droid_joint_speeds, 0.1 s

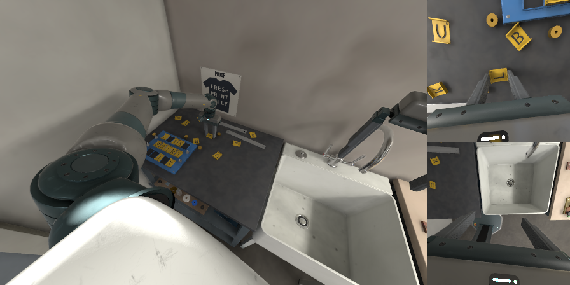R joints 115 36 -93 115 -67 92 -101, 504 -138 416, 0 0 -100, 0 -100 0, 128. L joints 68 55 -89 72 -97 69 -150, 638 503 17, 0 0 -100, -19 98 0, 48. Torso joints 866. Base. Head 39 48. Camera 118 51 709, 52 42 -75, 63 -78 0

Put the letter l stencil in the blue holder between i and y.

[0.00, 0.00, 0.00, 0.01, 0.00, 0.00, 0.00, 0.00, 0.10, 0.08, 0.02, 0.15, 0.00, 0.11, 0.06, 0.66, 0.001, 0.000, 0.000, 0.00, 0.00, 0.00]
